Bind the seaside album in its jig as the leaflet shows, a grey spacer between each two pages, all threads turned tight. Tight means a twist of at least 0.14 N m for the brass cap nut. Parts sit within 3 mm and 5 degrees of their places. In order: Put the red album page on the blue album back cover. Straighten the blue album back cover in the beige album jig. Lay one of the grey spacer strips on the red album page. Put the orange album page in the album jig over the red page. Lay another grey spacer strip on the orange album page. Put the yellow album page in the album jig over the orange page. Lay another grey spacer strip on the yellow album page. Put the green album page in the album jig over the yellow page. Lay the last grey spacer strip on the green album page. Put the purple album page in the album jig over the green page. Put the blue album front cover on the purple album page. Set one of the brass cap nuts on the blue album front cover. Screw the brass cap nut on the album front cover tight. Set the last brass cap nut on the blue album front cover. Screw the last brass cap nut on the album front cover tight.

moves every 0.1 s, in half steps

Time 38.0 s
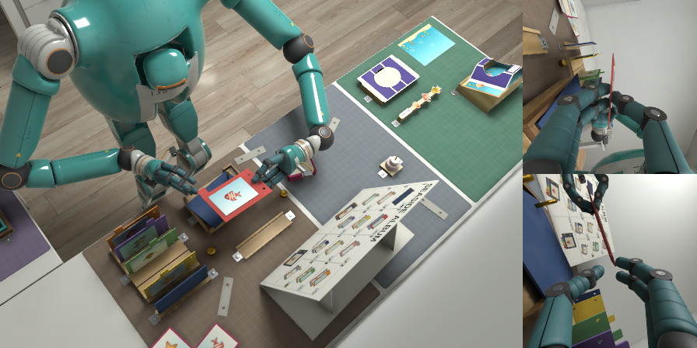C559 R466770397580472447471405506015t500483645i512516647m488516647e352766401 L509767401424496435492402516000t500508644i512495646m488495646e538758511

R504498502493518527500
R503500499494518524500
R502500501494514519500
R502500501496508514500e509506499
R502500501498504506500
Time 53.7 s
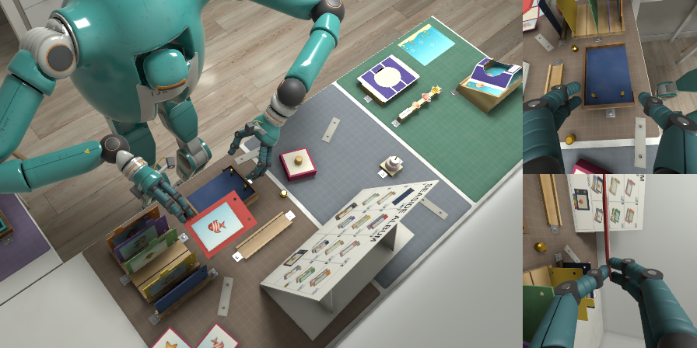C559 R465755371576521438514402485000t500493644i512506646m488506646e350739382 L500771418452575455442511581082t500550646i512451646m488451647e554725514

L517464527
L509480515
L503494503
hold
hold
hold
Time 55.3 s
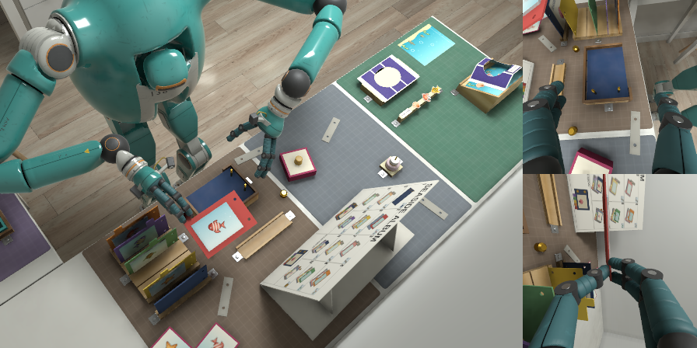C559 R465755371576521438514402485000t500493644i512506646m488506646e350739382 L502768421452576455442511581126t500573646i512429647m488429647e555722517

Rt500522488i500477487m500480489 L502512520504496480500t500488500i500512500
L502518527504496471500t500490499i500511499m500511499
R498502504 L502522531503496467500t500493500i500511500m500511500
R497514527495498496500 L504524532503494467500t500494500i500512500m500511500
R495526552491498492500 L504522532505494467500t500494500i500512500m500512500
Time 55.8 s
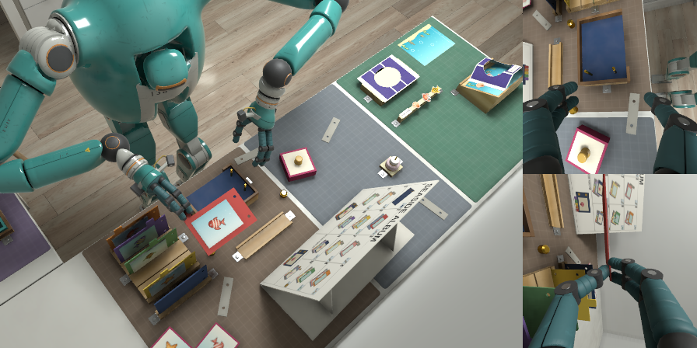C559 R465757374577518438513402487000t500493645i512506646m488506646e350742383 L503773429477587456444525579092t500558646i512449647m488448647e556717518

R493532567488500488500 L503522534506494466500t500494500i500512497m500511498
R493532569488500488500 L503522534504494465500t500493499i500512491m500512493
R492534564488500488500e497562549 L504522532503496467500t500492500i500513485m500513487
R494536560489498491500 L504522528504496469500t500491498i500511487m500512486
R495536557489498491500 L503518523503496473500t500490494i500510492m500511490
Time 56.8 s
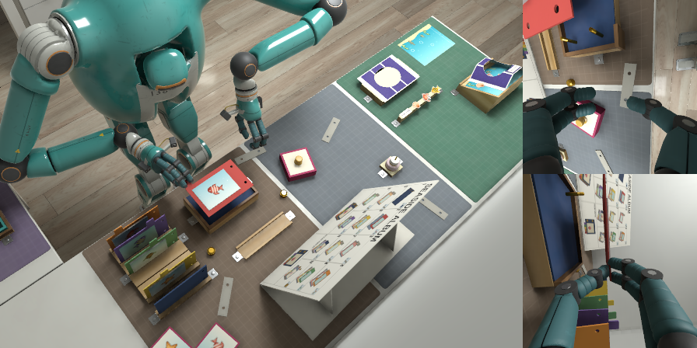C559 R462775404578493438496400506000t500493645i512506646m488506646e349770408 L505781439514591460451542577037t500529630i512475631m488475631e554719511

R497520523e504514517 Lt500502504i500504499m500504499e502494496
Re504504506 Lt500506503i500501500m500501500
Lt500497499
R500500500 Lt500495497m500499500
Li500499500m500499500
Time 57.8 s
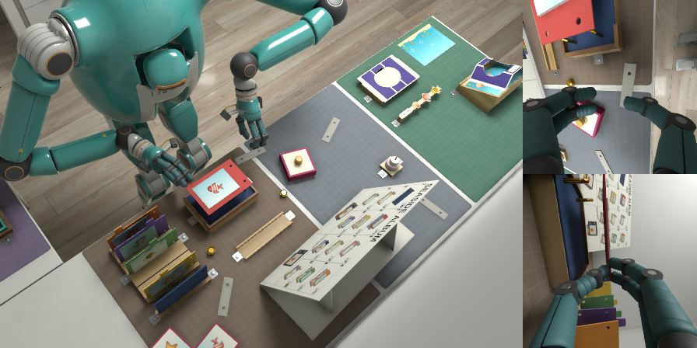C559 R462779406578491438494400508000t500493645i512506646m488506646e349772410 L505781439514591460451541577034t500526630i512475631m488475630e554719510

R501520503
R499520502
R500516500
hold
hold
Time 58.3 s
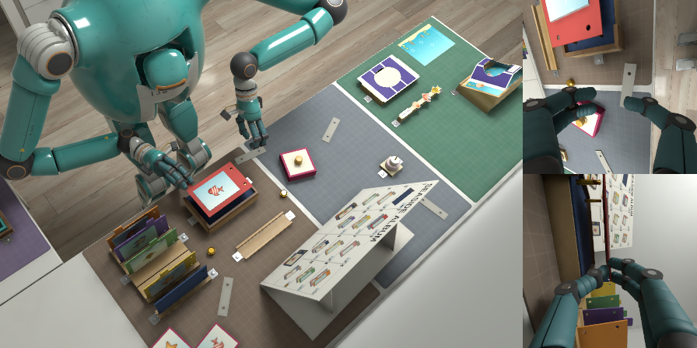C559 R462783406578490438494401508000t500493645i512506646m488506646e349773412 L505781439514591460451541577034t500526630i512475631m488475630e554719510

hold
R500506500502500501500
R501510498505500504500
R501510498509500510500
R501508498513500516500
R501508498517500522500e501492487
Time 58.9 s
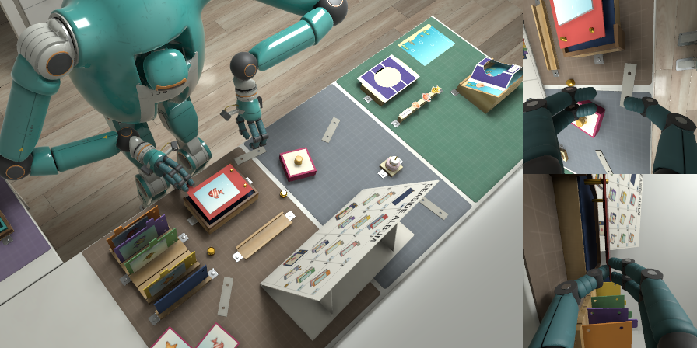C559 R462785406578499438501400502000t500493645i512506646m488506646e349773412 L505781439514591460451541577034t500526630i512475631m488475630e554719510

R503510499520500526500e505492483
R502512501523500527500e509494484
R500514500522500529500e511494483
R498516499522500529500e518494479
R500514500521500526500e523494477
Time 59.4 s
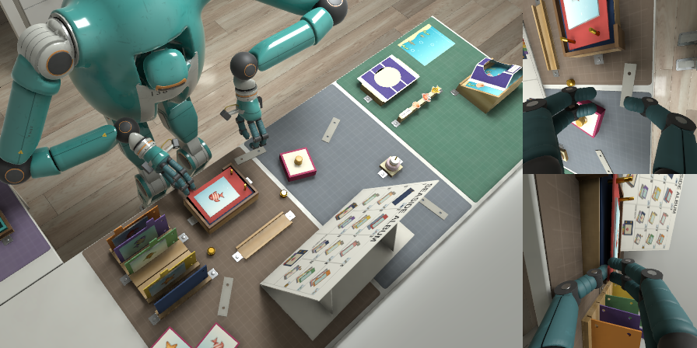C559 R462789406575531441525405483000t500492645i512505646m488505645e351771407 L505781439514591460451541577034t500526630i512475631m488475630e554719510

R499512502520500524500
R499514502517500522500
R499516502t500524486i500478487m500482490
hold
R498504499
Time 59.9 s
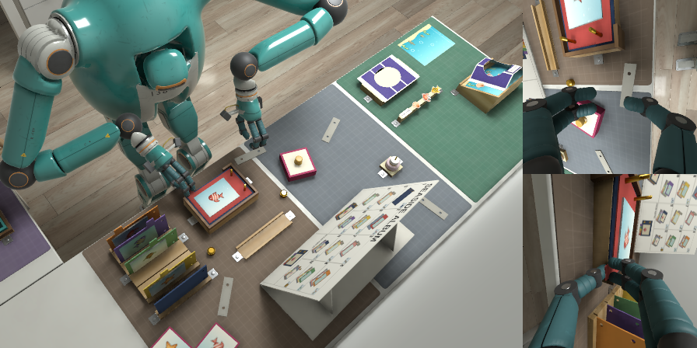C559 R462791406570546445537411474000t500491646i512506646m488505645e355770404 L505781439513591460451541577034t500526630i512475631m488475630e554719510

hold
Rt500520489i500483492m500487494 L500502500502500501500
Rt500507497i500494498m500495498 L500504500509500504500
Rt500499500i500501500m500501500 L500506500517500505500
Rt500498500i500502500m500502500 L502510501523500508500
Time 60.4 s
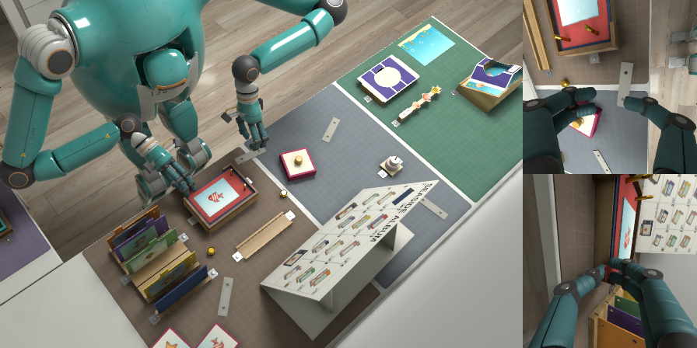C559 R462791406570546445538411473000t500489647i512506646m488506646e355770404 L505782440511594468450533580034t500526630i512475631m488475630e554718509

Rt500497500i500504500m500504500 L502512501528500510500
Rt500497499i500504500m500504500 L502512501530500511500
R499500502t500496499i500507500m500507501 L499514502530500511500
R490500509i500505500m500505501 L501522503529500508500
R478500517t500499500 L500530500525500508500
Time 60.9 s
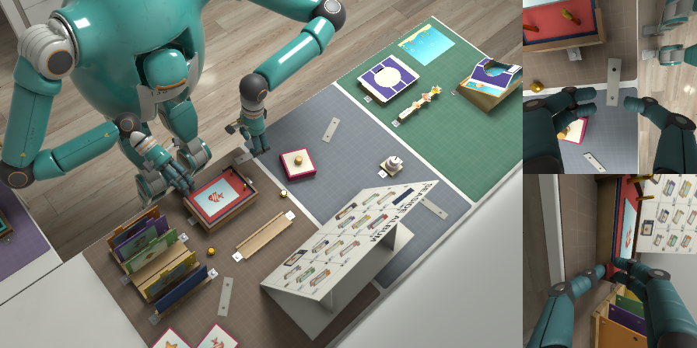C559 R461791407569547445538412473012t500484646i512513646m488513646e354770404 L505787440502600494448506585034t500526630i512475631m488475630e552717501

R471500522 L500538500517500505500
R474496521499500497500 L501542503
R480482511490500487500e472494514 L501530503502500501500
R487468501482502475500e469492513
R491464496481502472500
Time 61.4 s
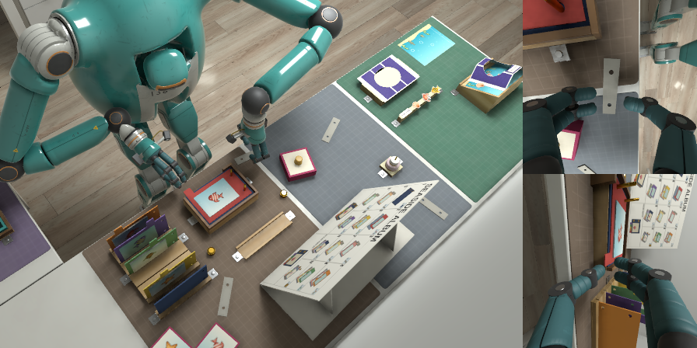C559 R455786410573534441527406480012t500485646i512514646m488513646e347769408 L506794441500600500448500586034t500526630i512475631m488475630e551721499

R491468492480500474500
R491466490479500472500
R491462485481500472500
R503458462492502483500
R520456432502502496500e514466447
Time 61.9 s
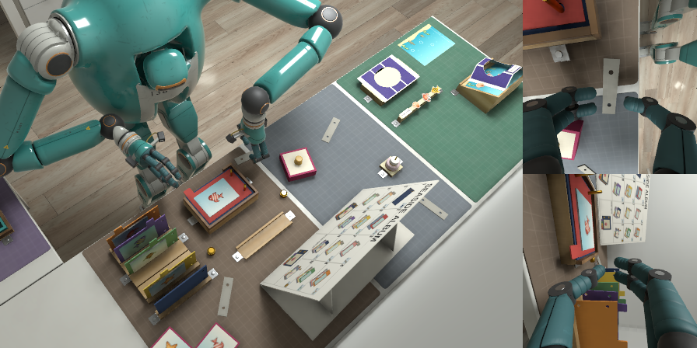C559 R454776404577511437508401492012t500485646i512514646m488513646e341766409 L505793441500600500448500586034t500526630i512475631m488475630e551721499

R532458414507500505500e528454425
R539462408511500509500e534448421
R538464410518502514500e538440421
R535458417521502518500e540424421
R524462434525500524500e534418430
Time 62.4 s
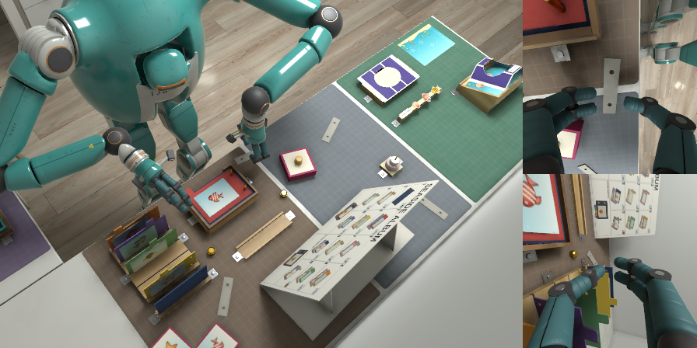C559 R464765380575528440519404479012t500485646i512514646m488513646e350751388 L506793441500600500448500586034t500526630i512475631m488475630e551721499

R516466452528500525500e529420441
R508470471528502525500e527424451
R502468481528502525500
R497474488528502525500
R493476491528500525500
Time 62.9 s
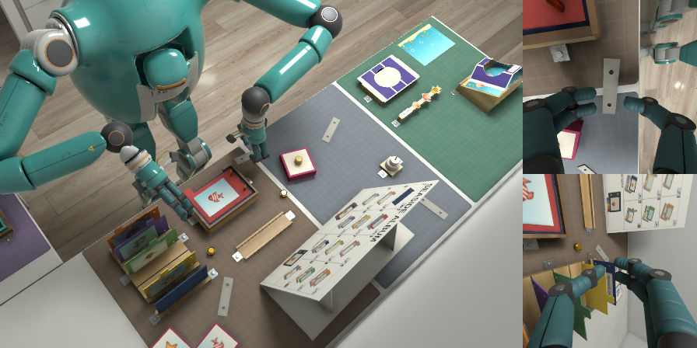C559 R465758374565559451540419456012t500485646i512514646m488513646e357730376 L506794441500600500448500586034t500526630i512475631m488475630e551721499

R492474494529500523500
R490474498527500522500
R493478497523500518500
R498484495518500514500
R500492496511500509500
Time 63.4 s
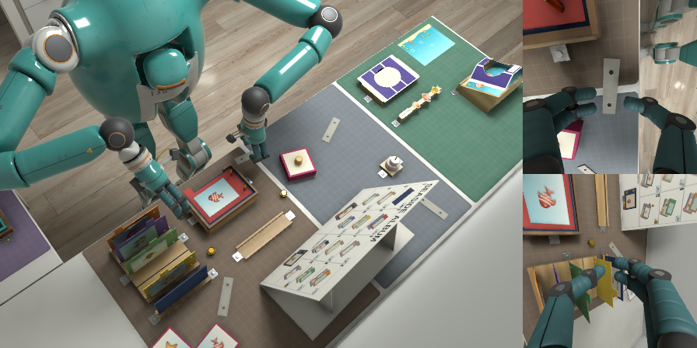C559 R463753373554576464551436442012t500485646i512514646m488513646e360719372 L506794441500600500448500586034t500526630i512475631m488475630e551721499

hold
hold
L498514499
L497530501
L499532502
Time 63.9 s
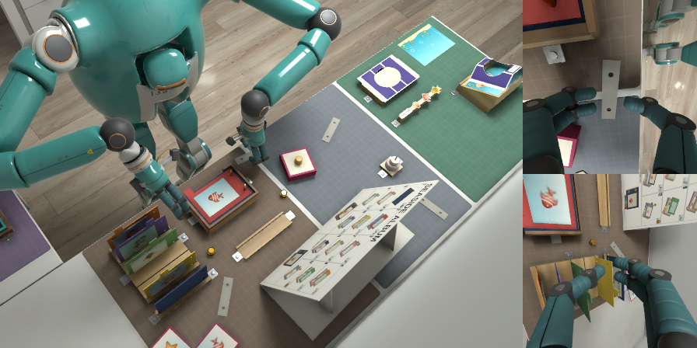C559 R463752373552578466552439441012t500485646i512514646m488513646e361718372 L505797441500600500448500585034t500526630i512475631m488475630e550723499

L500524500
L500518500
L500516500
L500510500
hold
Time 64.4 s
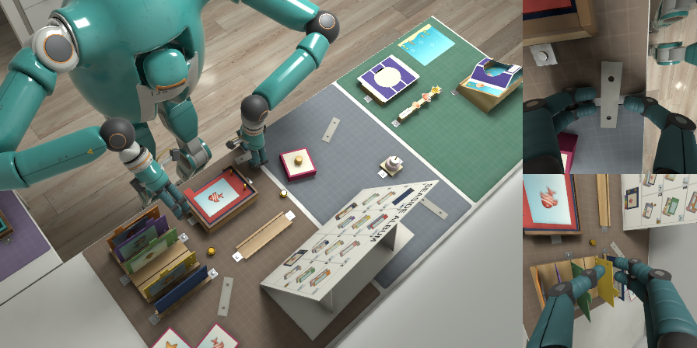C559 R463752373553578466552439441012t500485646i512514646m488513646e361718372 L505802441500600500448500586034t500526630i512475631m488475630e550726499

hold
L500502500
L500504500
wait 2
Lt500496500i500504501m500504501
hold
Lt500496499i500505500m500505500
Lt500497500i500505500m500505500
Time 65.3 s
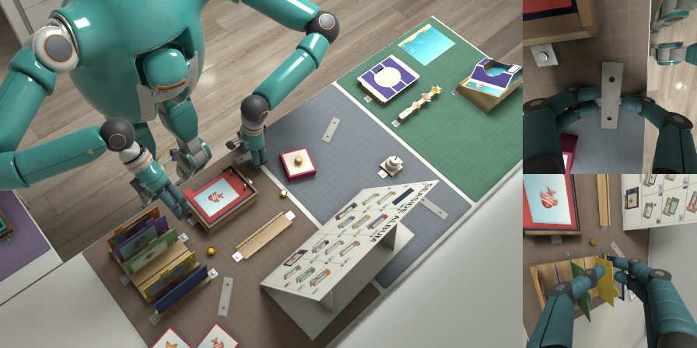C559 R463752373553578466552439441012t500485646i512514646m488513646e361718372 L505802441500600500448500586026t500523630i512479631m488479630e550726499

Lt500497500i500505500m500505500
R500498500 Lt500497500i500505500m500505500
Lt500497500i500505501m500505501
Lt500501499i500500501m500500501
Lt500499498i500501499m500501499
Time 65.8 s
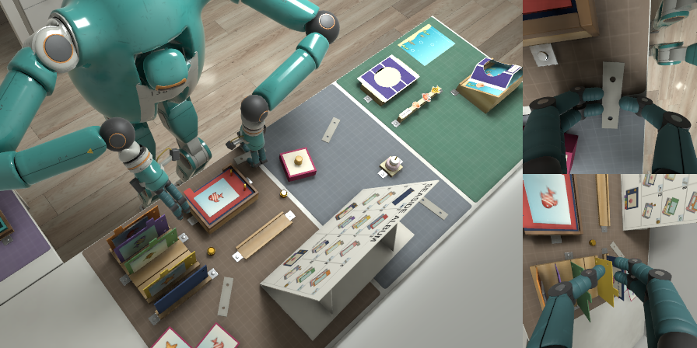C559 R463752373553578466552438441012t500485646i512514646m488513646e361718372 L505802441500600500448500586019t500520630i512484631m488484631e550726499

Lt500497498
Li500501499m500501499
Li500503499m500503499
hold
Lt500497499
Li500502500
hold
L500494500
L500488500
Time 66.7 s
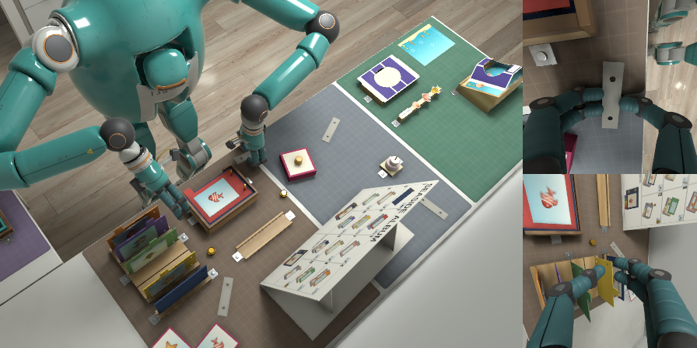C559 R463752373553578466552439441012t500485646i512514646m488513646e361718372 L505801441500600500448500586018t500520629i512485630m488485630e550726499

L501482498t500496498i500503499
L501478498i500504499m500504499
L500466500t500495498
L500454500500498500500
L498446495502490501500t500493498i500505498m500505498
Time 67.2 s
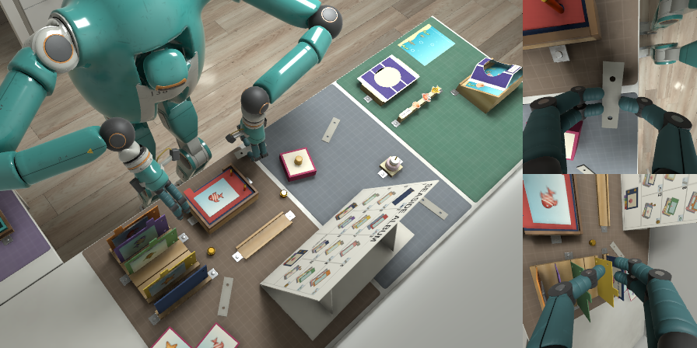C559 R463752373553578466552438441012t500485646i512514646m488513646e361718372 L505792441500600500447500585018t500520629i512485631m488485631e551722499

L498444488502480501500
L496458483500470500500t500492496i500507497m500506497
L495476481501464498500
L493486480503462499500
L496484479500462500500
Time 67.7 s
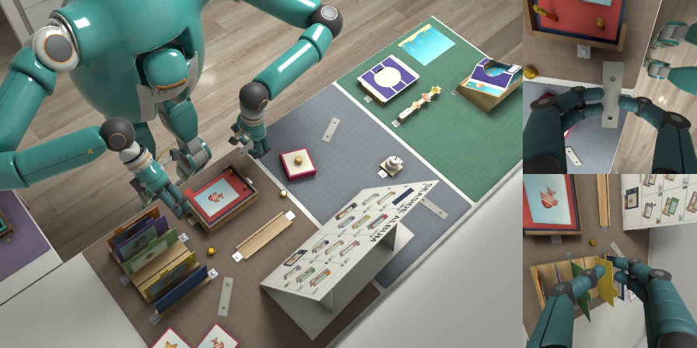C559 R463752373553578466552439441012t500485646i512514646m488513646e361718372 L504783436500600501424499565017t500519630i512485631m488485631e550718495

L496484479500462500500
L493486480500462500500
L493486480500462500500
L495484481500462500500
L495484481500462500500
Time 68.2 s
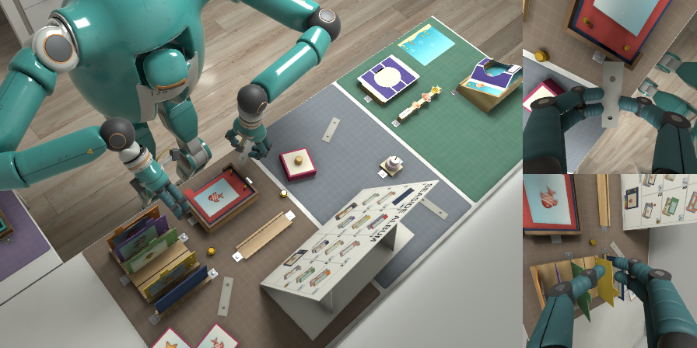C559 R463752373553578466552439441012t500485646i512514646m488513646e361718372 L502779431499600500406499534017t500519630i512485631m488485631e548717491

L493486480500462500500
L494490478500462500500
L493494480500462500500
L494496478500462500500
L494498478500462500500
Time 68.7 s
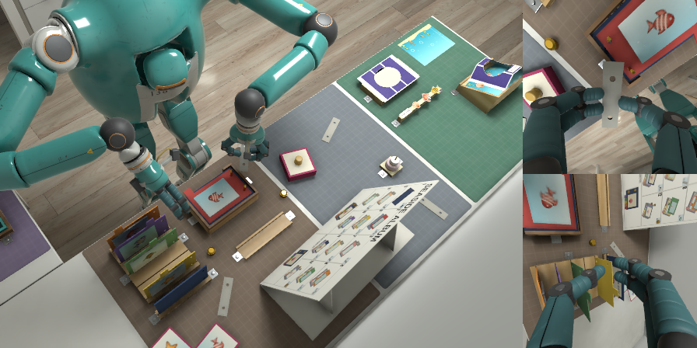C559 R463752373553578466552439441012t500485646i512514646m488513646e361718372 L501777425499600500400499499017t500519630i512485631m488485631e545717486

L494500478500464500500
L495504476501464498500
L493506475501462498500
L493506475500462500500
L493506475500462500500
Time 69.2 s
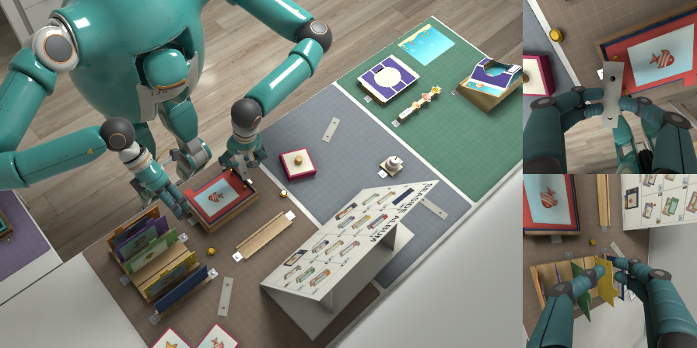C559 R463752373553578466552439441012t500485646i512514646m488513646e361718372 L499778419499600500407499464017t500519630i512485631m488485631e542718481

L492506477500462500500
L492508477498464499500
L494506478498466499500
L495506481500470500500
L497504486500476500500
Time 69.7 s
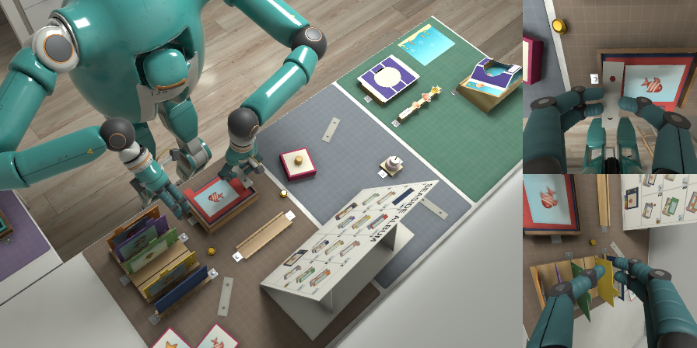C559 R463752373553578466552439441012t500485646i512514646m488513646e361718372 L498780413499600500422499437017t500519630i512485631m488485631e538720476

L497502492500488500500
L499500497500496500500
hold
hold
R480504496509502508500
